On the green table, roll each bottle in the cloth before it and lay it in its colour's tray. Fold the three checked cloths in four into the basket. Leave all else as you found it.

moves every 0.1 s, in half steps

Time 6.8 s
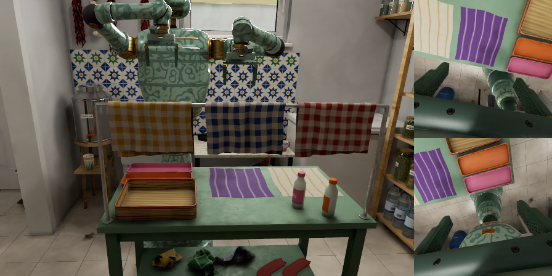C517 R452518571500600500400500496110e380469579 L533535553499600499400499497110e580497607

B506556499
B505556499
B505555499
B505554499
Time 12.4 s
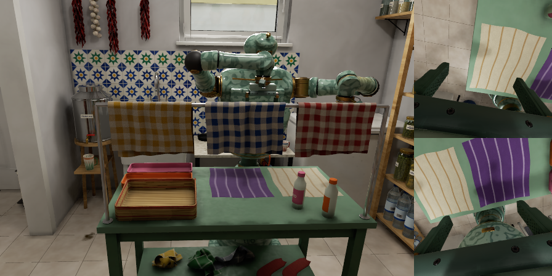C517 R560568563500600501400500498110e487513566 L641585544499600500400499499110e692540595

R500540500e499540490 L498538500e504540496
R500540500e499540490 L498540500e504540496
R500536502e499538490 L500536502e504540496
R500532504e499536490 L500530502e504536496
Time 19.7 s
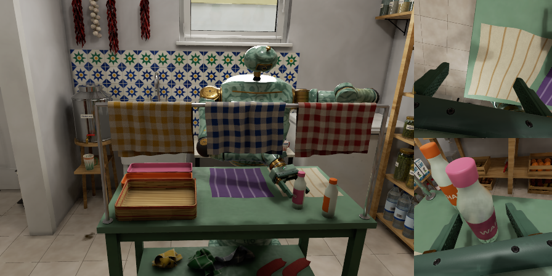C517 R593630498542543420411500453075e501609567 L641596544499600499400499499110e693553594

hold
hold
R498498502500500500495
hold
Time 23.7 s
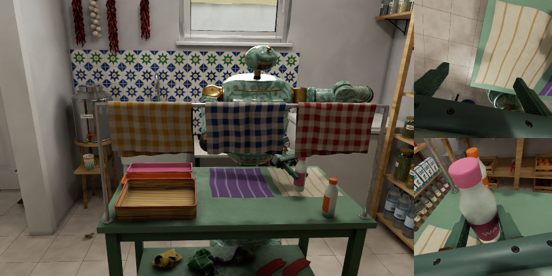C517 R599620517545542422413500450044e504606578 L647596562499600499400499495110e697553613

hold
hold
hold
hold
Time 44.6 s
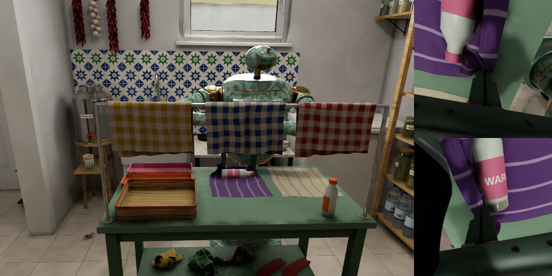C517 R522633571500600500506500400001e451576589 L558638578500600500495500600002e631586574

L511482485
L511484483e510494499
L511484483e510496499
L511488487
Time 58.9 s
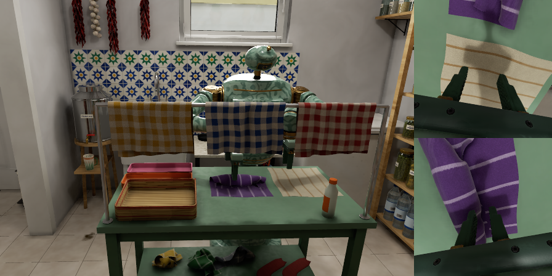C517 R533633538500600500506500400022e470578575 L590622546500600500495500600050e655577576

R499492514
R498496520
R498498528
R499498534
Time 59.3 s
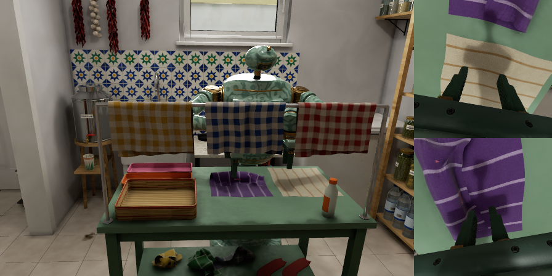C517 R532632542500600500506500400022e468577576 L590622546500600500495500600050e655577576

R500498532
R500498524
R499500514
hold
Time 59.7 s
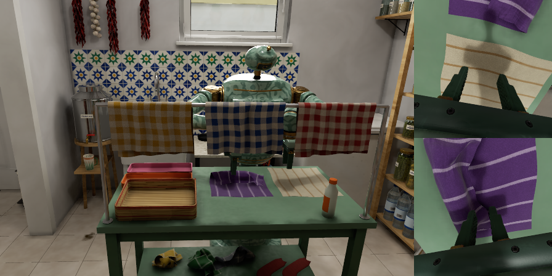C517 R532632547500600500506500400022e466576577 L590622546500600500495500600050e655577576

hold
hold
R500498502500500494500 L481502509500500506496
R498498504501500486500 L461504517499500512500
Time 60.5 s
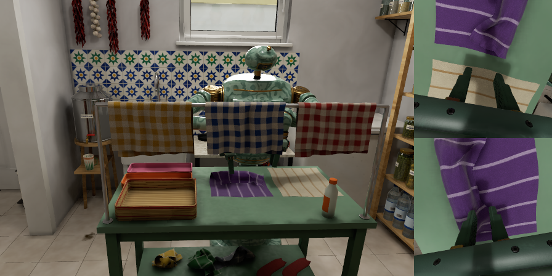C517 R530631549517599501505500400023e458579583 L573624553485599499495500600038e650583576

R489496507501500484500 L434506529499500516496e468530500
R491496507501500484500 L434506527499500516500e468528502
R493496508501500484500 L438508523499500516496e470528504
R491496507501500484500 L442506522499500514495e472528504
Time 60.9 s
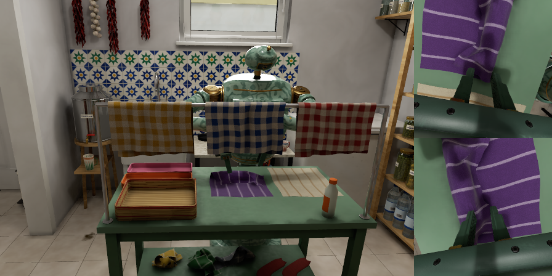C517 R528630550529596501505500400025e453581589 L559625558473596498495500600029e643589576

R494496506501500482500 L446508518499500512500
R498496504501500484500 L451510514499500508500
R500496502 L453512512500500506500
R500500502500500498500 L455514513500500506500
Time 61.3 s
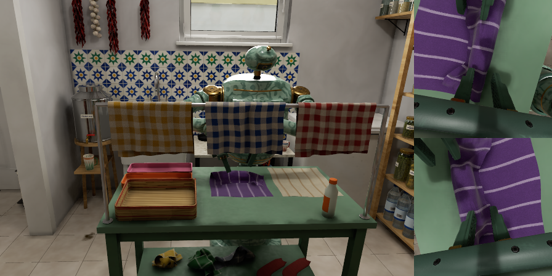C517 R528630551537593502505500400025e449582593 L549627561468595498495500600029e636593577

L457514511500500506500
L461514509500500506497
L469512508500500506500
L475508506500500506500
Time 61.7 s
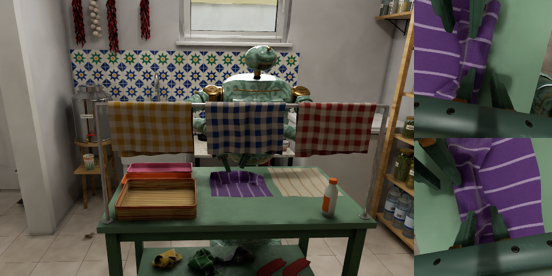C517 R528630551537593502505500400025e449582594 L540631563464593498495500600026e630597578

L488502503
hold
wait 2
L500500500
hold
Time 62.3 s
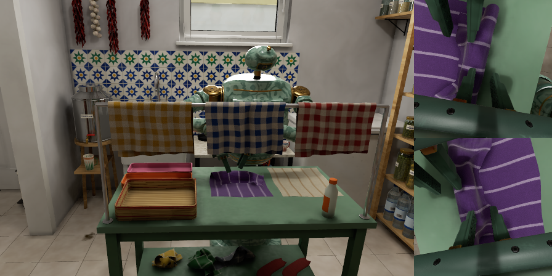C517 R528630551537593502505500400025e449582594 L539631563463593498495500600026e629597578

L500504500
L500508500
L500508502
L500508502
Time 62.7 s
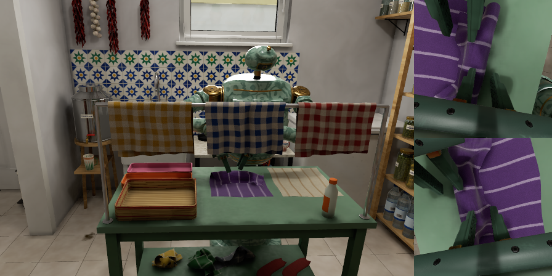C517 R528630551537593502505500400025e449582594 L539632563463593498495500600026e629598579

L500510500
L502508498
L502504494
L501502488
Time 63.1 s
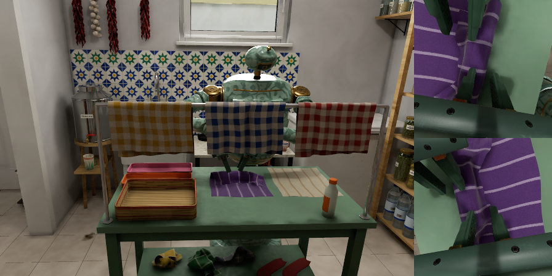C517 R528630551537593502505500400025e449582594 L539634563463593498495500600026e629599579

L501502484
L501502482
L502502480
L502502478
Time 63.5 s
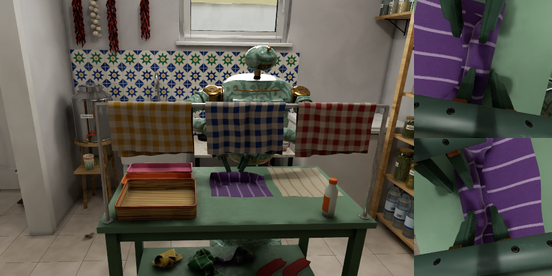C517 R528630551537593502505500400025e449582594 L539634559463593498495500600026e628599579

L502502476
L502502474
L502502474
R500498502 L500502476e492506503
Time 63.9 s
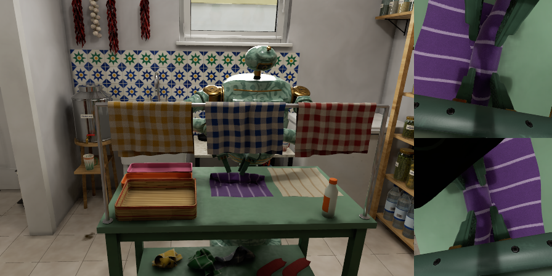C517 R528630551537593502505500400025e449582593 L540635553463593498495500600026e627598578

L502500476e492504503
L502498474e494496500
L502498474
L502500474
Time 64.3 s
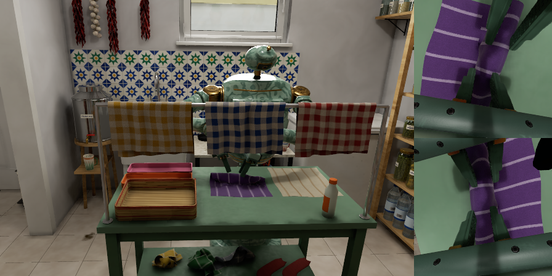C517 R528630551537593502505500400025e449582594 L540634547463593499495499600026e625597578

L502502474
L502502476
L502502478
L502504480
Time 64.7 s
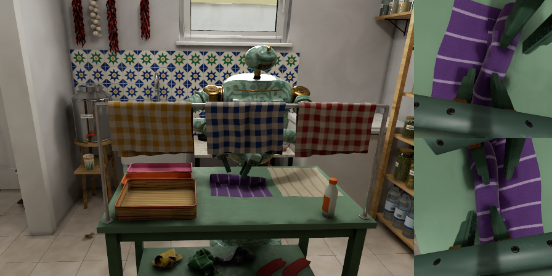C517 R528630551537593502505500400025e449582594 L540634542463593499495499600026e623596578

L501504482
L503502486498500500500
L503502492
hold
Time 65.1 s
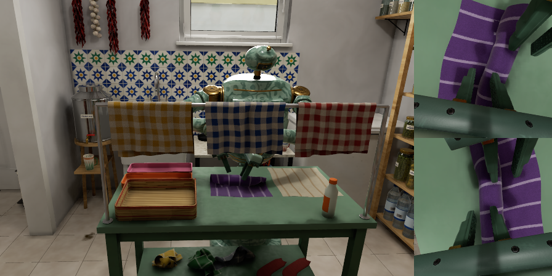C517 R528630551537593502505500400025e449582594 L540634539462593498495500600026e622595577

hold
hold
R500504504
R500510506
R499514508
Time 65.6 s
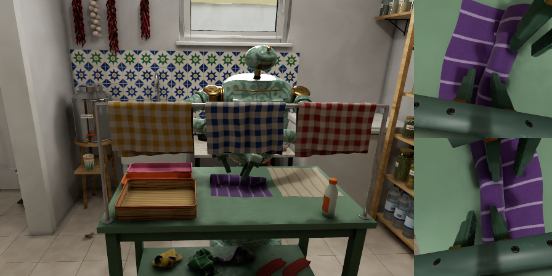C517 R528631551537593502505500400025e449582594 L540634539462593498495500600026e622595577

R499514508
R499512508
R499510508
R500506504 L502494500
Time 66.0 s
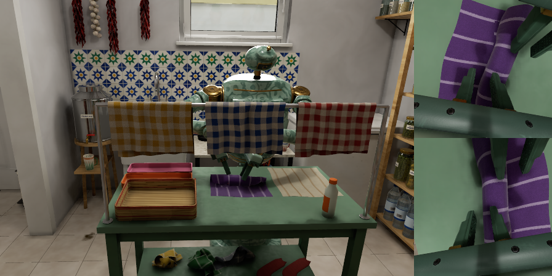C517 R527633553537593502505500400025e448583595 L540634539462593498495500600026e622595577

L502486500
L500482500
L498482500
R500504496 L498488502
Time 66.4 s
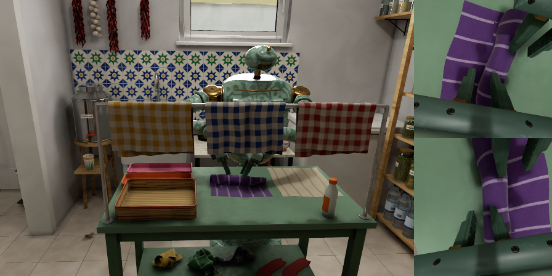C517 R527633553537593501505499400025e448583595 L540631539463593498495500600026e622593577

R501506490 L500494504
R501506484 L502498504
R503506482 L500500504
R504506480
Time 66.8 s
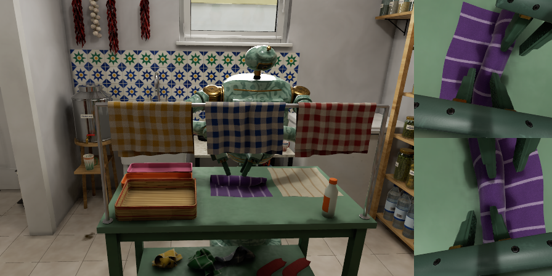C517 R528633550537593501505499400024e450583594 L540630540463593498495500600026e623593577

R502506478 L500500502
R502508476 L500500504
R504508476 L500500504
R502510476 L500498504
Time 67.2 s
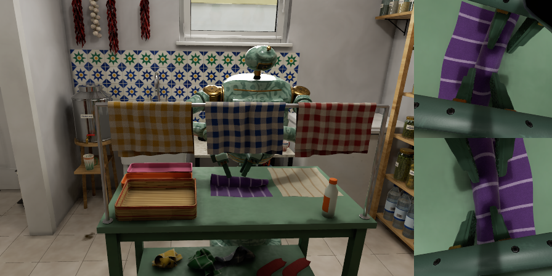C517 R528634544537593502505500400025e452584591 L540630540463593498495500600026e623593577

R502510476 L500498504
R502506476 L502498504
R502502474 L502500504
R502502474
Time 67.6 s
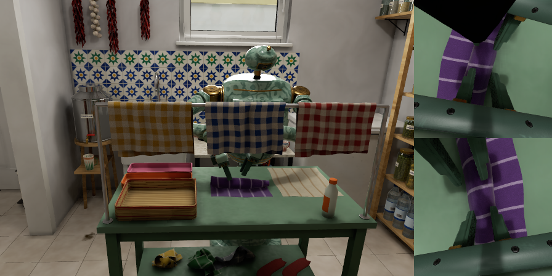C517 R528634540537593502505500400025e455584588 L540630541463593498495500600026e623594577

R502504474
R502504474
R502506476
R502506478
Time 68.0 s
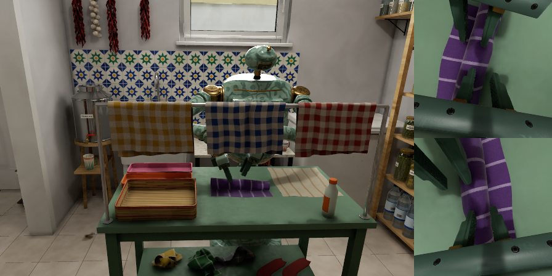C517 R528633533537593502505500400025e458584585 L540630541463593498495500600026e623594577

R501506482
R501506484
R501506486
R501506492
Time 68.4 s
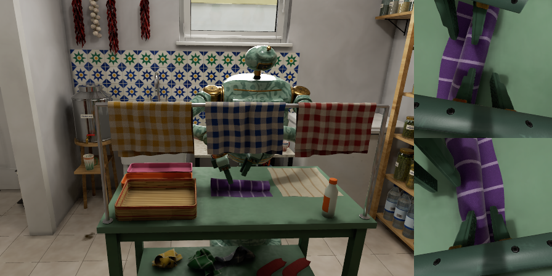C517 R529633529537593502505500400025e460584584 L540630541463593498495500600026e623594577

hold
hold
L500504500
L500510502500500500503
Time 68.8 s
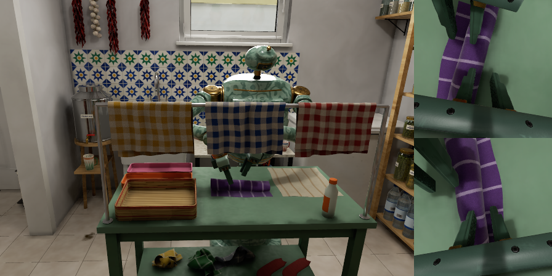C517 R529633529537593502505500400025e461584583 L540630541463593498495500600026e623594577

L500512502
L500510502
L500510502
R502504500 L500510502
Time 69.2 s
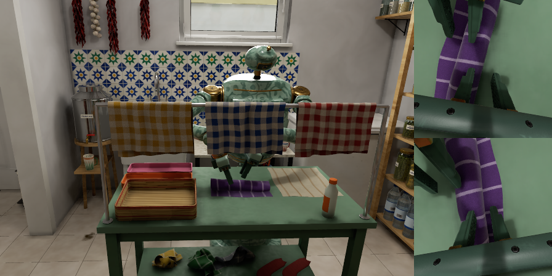C517 R529633529537593502505500400025e461584583 L540633542463593498495500600029e623595577

R502496500 L500506502
R500484502
R500474502
R500474500500500500507
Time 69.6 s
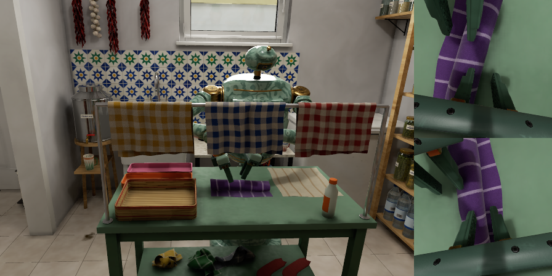C517 R529631529537593502505500400025e460583583 L540634542463593498495500600029e623596578

R500484496 L500500494
R502494494500500500512 L501500488
R503500492 L501498484
R501500492500500500506 L501498482
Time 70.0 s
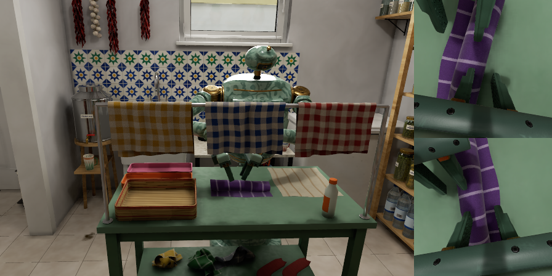C517 R529628528537593502505500400038e461582582 L540634540463593498495500600029e622595577

R500500494 L502498480
R502500494500500500506 L502500480
R502500494 L502500478
R501498492500500500506 L502500476
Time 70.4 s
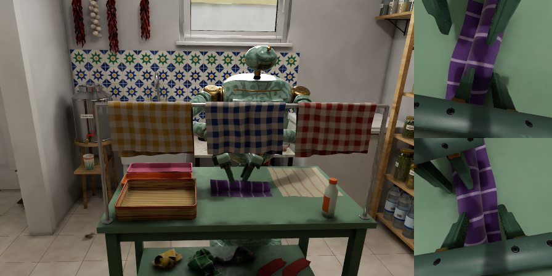C517 R529629526537593502505500400050e462582581 L541634535463593498495500600029e620594577

R501498492 L502502474
R500500494498500500506 L502502474
R500500494 L502500474
R500498494500500500506 L502500474
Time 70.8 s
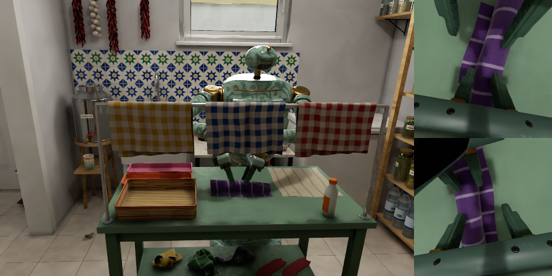C517 R529629524537593502505500400062e463582581 L541634529463593498495500600029e616591576

R503498492 L502500474
R503500492500500500506 L502498474
R503500492 L502498474
R501498492500500500506 L502498474
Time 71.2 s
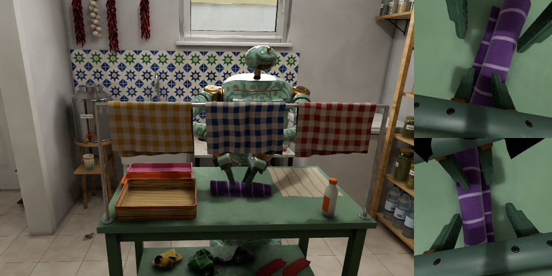C517 R530629522537593502505500400074e465582579 L541634523463593498495500600029e612588576

R500498494 L502498476
R502498494 L502498478
L502500480
L501498482
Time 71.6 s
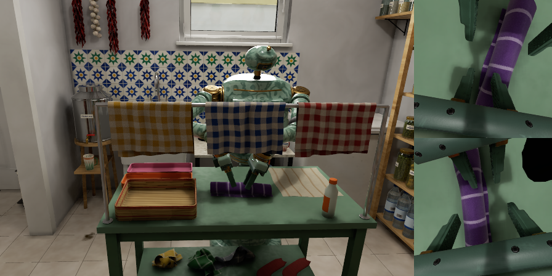C517 R530628521538593502506500400080e466582579 L541634518463593498495500600029e607584576

L501498484
L499498486
R500500500
hold
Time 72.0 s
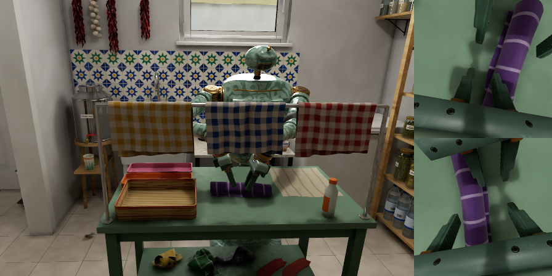C517 R530628521537593502505500400080e466582579 L541634515463593498495500600029e602580577

hold
hold
R499498508500500500495 L512490505498496500503
R501496512 L525480508496492498504
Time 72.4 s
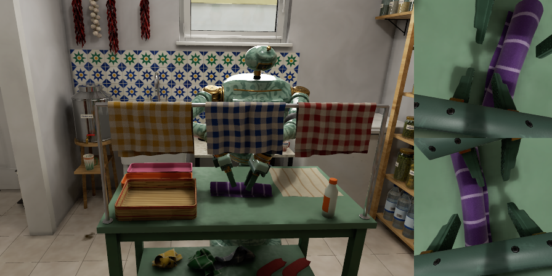C517 R530628521538593502505500400075e466582579 L542633515463593497494501600032e605581576

R503496514500500500495 L535474511496490498500
R503496516498500502500 L539472513496490498500
R501500516493504508500 L539474515496490498500
R503502514487508513497 L539476515496490498506
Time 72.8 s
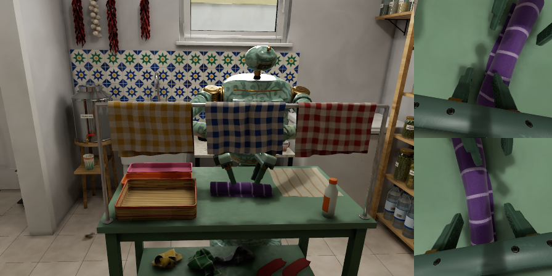C517 R530628524536593501505499400070e463582580 L549628517465593491487504599033e620586574

R507504513483508515500 L539480513496486498500
R507506513483508515500 L539484511494482498504
R507510513485508515500 L539486511494482500500
R511510511485508517500 L541486513494482500504
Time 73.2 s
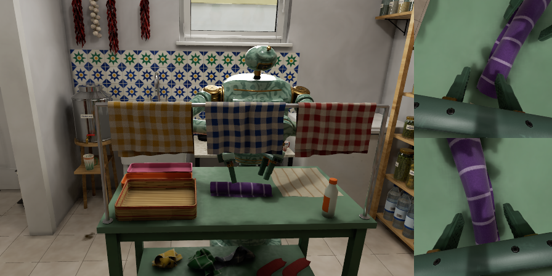C517 R532630527524596486498486401067e462582581 L559623520468593482473509596043e632588575

R511512511485506517500 L541488513494480500500
R507512509483506517497 L543488511492480499504
R504512506485508515500 L543488511492480499500
R504510502485508515500 L541488513494480500503
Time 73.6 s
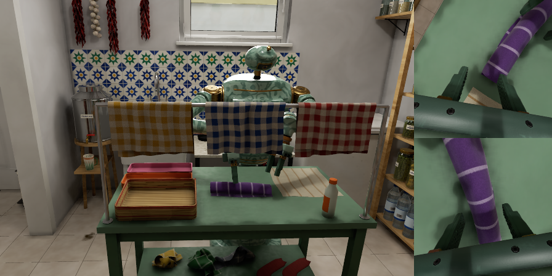C517 R533633529511596473495473404064e464582580 L569621522472592472459515590051e643589576

R502512500489504511500 L541490511494480500500
R502514500496502506500 L543490511494480498504
R500516498500500504500 L541490511494482498500
R500516496500500504500 L537490511492480499504
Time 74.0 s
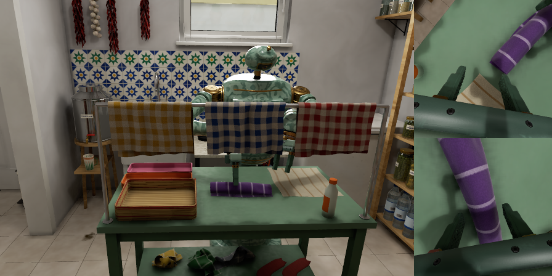C517 R534636528504595468495468405064e466583579 L578618525477590463446520582058e652589579

R502516494498500504500 L535492511492480499500
R501516492498500504497 L533492509494480500504
R498516494498500504500 L530492506494480500500
R500514494498500504500 L528494506492480497504
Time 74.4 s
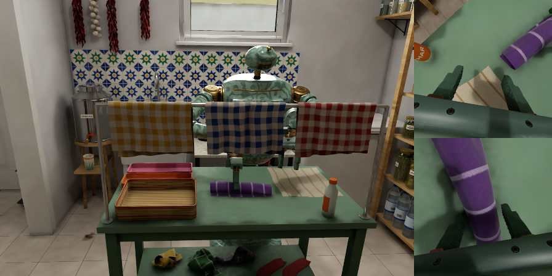C517 R534640527502594467496467406061e468585578 L585617526483588456435523572066e658588581

R500510496498500504500 L524494506492480497500
R500508496498500504500 L518494505494482500500
L510496503496490500500
hold
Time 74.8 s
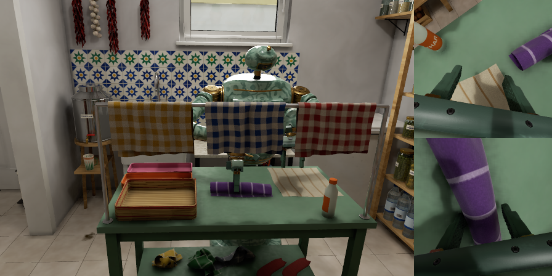C517 R534642526499594466497466406061e470586578 L590616527490586449426528561070e660587582

hold
R500498502500500500494
hold
R500500500500500500494
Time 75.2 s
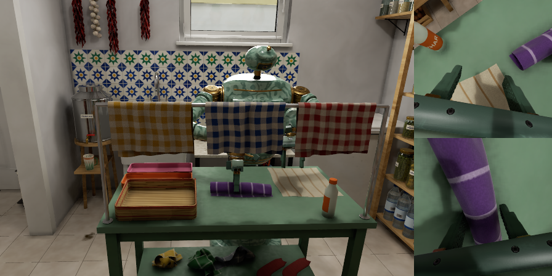C517 R534642526499594466497466406051e470586578 L590616527490586449426528561070e660587582

hold
R500498502500500500494
R500498502
R500498500500500500494
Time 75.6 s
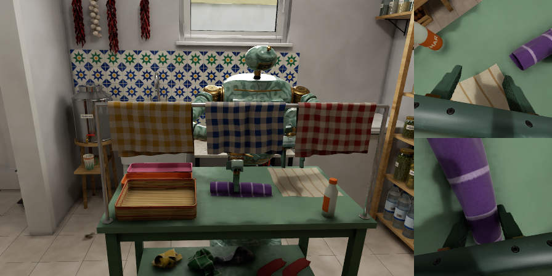C517 R534642526499594466497466406047e470586578 L590616527490586449426528561070e660587582

hold
R500498502500500500494
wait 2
R500490502506500500500
R500480502510500499500
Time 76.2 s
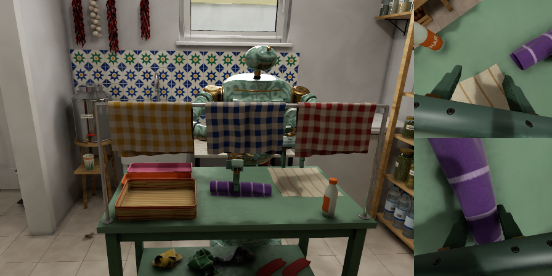C517 R534641526499595469497469405047e470586577 L590616527490586449426528561070e660587582

R500472502512500499500
R500466502512500499500
R500464502510500499500
R498466504510500501500
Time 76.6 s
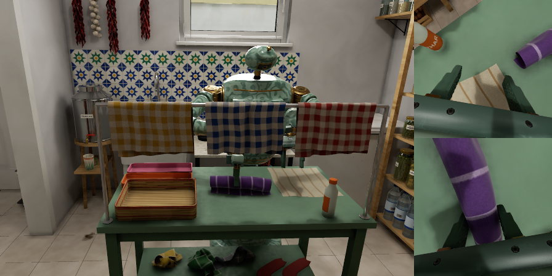C517 R534634526500597477497477403047e471581576 L590616527490586449426528561070e660587582

R493468510512500501500
R491468515512498499500
R486468527510498499500
R481466539510498499500
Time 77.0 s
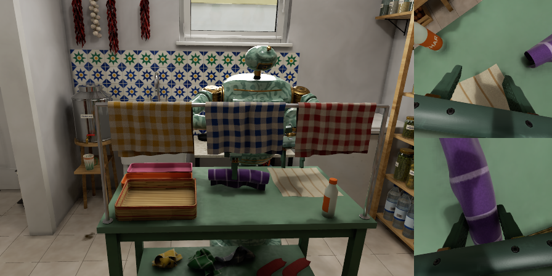C517 R531628531500599485498485401047e469576576 L590616527490586449426528561070e660587582

R474466548512498501500
R472466554512500501500
R470470554510500499500
R468476554512498499500
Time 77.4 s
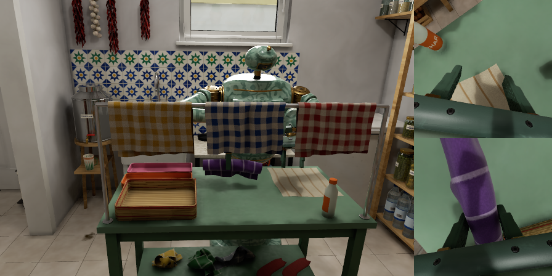C517 R525621542500600493499493400047e461571580 L590616527490586449426528561070e660587582

R466482552512498501500
R464488549512498501500
R460492545514498501500
R457496541516498501500
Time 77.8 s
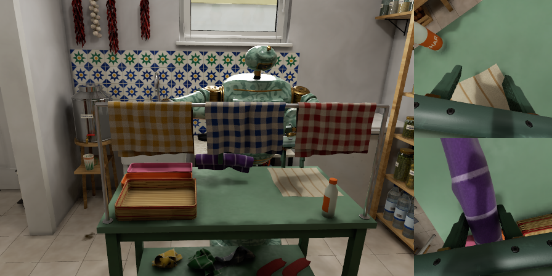C517 R516619552500600503501503400047e454568585 L590616527490586449426528561070e660587582

R451500538516498499500
R445500538514498499500
R439498540514498501500
R435498539516498501500
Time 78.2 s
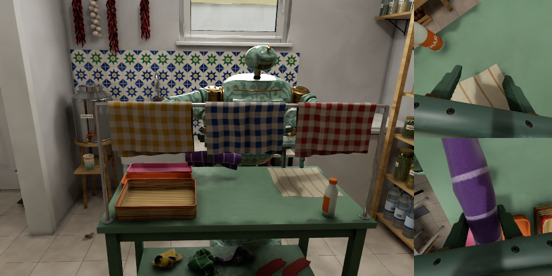C517 R505619560500599513502513401047e445567594 L590616527490586449426528561070e660587582

R433498535516500501500
R431500535516500501500
R429500533516498501500
R429500531516498501500
